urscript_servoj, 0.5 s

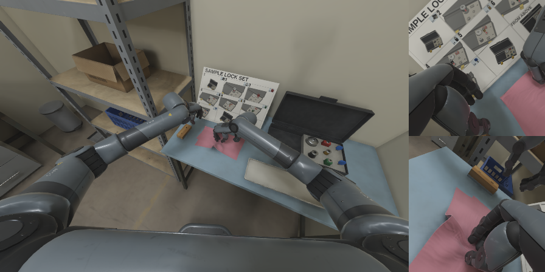R joints 34 34 -46 89 62 -53 -23, 588 -62 18, 1 1 -100, 45 89 1, 10, tips 17 27 123, 24 55 126, 6 51 125, -13 40 67. L joints 42 38 -51 91 41 -51 24, 661 71 101, 7 -4 -100, -85 53 -9, 34, tips 17 -22 123, 26 -72 125, 6 -72 125, -15 -72 121. Torso joints 697. Base. Camera 124 4 645, 61 3 -79, 4 -100 0
servoj([0.5988, 0.5993, -0.8099, 1.5453, 1.0812, -0.9300, -0.3960]) # right
rq_move(229) # right
set_thumb([0.017, 0.027, 0.123]) # right
set_index([0.024, 0.055, 0.126]) # right
set_middle([0.006, 0.051, 0.125]) # right
set_ring([-0.013, 0.040, 0.067]) # right
servoj([0.7399, 0.6654, -0.8948, 1.5858, 0.7079, -0.8848, 0.4156]) # left
rq_move(165) # left
set_thumb([0.017, -0.022, 0.123]) # left
set_index([0.026, -0.072, 0.125]) # left
set_middle([0.006, -0.072, 0.125]) # left
set_ring([-0.015, -0.072, 0.121]) # left
set_torso([0.697])
set_base([0.000, 0.000, 0.0000])

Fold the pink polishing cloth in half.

servoj([0.5960, 0.5969, -0.8130, 1.5356, 1.0835, -0.9269, -0.4028]) # right
rq_move(255) # right
set_thumb([0.020, 0.060, 0.111]) # right
set_index([0.023, 0.035, 0.118]) # right
set_middle([0.006, 0.035, 0.116]) # right
set_ring([-0.013, 0.040, 0.064]) # right
servoj([0.7419, 0.6638, -0.8953, 1.5814, 0.7103, -0.8840, 0.4136]) # left
rq_move(164) # left
set_middle([0.006, -0.071, 0.125]) # left
set_ring([-0.015, -0.071, 0.121]) # left
set_base([0.000, 0.000, -0.0004])
